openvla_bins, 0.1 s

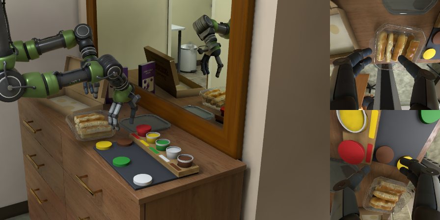R -155 49 1621, -4 95 32, -62 23 -75, 66, tips 0 -42 146, 12 41 147, -12 41 147. L -298 -72 1773, 0 95 31, 47 27 -84, 58, tips 0 38 146, 12 -37 147, -12 -37 147. Base. Camera 1588, 2 -94 -34

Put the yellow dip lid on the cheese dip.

117 130 123 128 128 128 135 128 128 128 128 128 128 128 128 128 128 128 128 128 128 128 118 128 128 128 128 128 128 128 128 128 128 128 128
